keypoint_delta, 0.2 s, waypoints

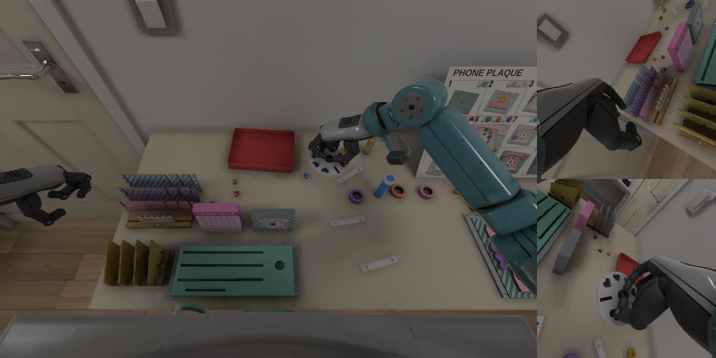R 144 458 353, -1 100 1, -91 -1 42, 5, tips 18 32 107, 21 60 109, 6 45 63. L -390 436 217, 0 100 0, -50 0 -87, 17, tips 17 -24 106, 17 -70 108, 6 -44 74. Base. Head 0 57. Camera 1388, 0 84 54, 100 0 0

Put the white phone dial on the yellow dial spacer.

R500500500495500503505500498t503514493i500484490m500500500 L500500500498500496502500504t500500500i500499500m500500500 B497492500
